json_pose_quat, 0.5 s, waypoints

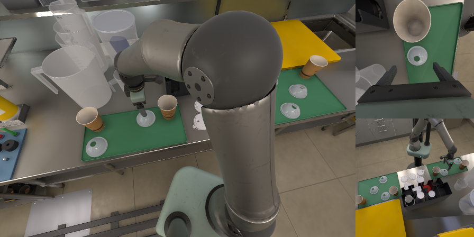R 299 449 142, 8 5 -100, -85 -52 -9, 98. Base. Head 20 60. Camera -5 174 671, 47 17 -87, 35 -94 0
{"arm": {"position": [0.299, 0.449, 0.142], "rotation": [0.039, -0.873, 0.487, -0.021], "gripper": 0.098}, "base": [0.000, 0.000, 0.000], "head": [0.355, 1.052]}

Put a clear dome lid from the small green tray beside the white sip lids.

{"arm": {"position": [0.293, 0.455, 0.075], "rotation": [0.039, -0.875, 0.483, -0.021]}}
